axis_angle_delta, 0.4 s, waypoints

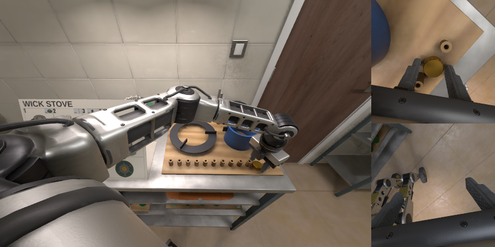R 250 -379 214, 0 0 -100, 0 -100 0, 110. L 491 -51 31, 7 -5 -100, -57 -82 0, 44. Base. Head 33 41. Camera 111 46 477, 63 41 -66, 54 -84 0

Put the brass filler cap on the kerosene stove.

left position: 0.0 0.0 0.1; rotation: 0.02 -0.21 -0.98 0.2; gripper: 2.9
base: 0.0 0.0 0.0
